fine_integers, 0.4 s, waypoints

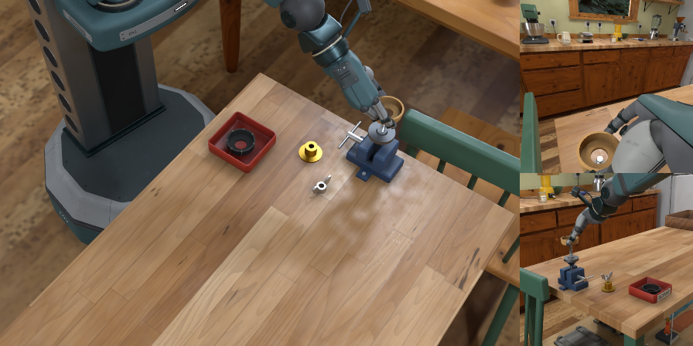R 739 129 164, 32 53 -79, 85 -52 0, 33, tips 15 13 124, 15 78 125, 7 44 63. Camera 1205 -592 1165, -42 38 -83, 65 76 2
73931,12927,16413,-23575,-13215,-8119,3275,1522,1334,12400,1545,7820,12541,663,4399,6328

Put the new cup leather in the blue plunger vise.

73879,12929,13535,-23539,-13218,-8126,1823,1541,2141,12331,1634,7165,12449,661,4400,6318
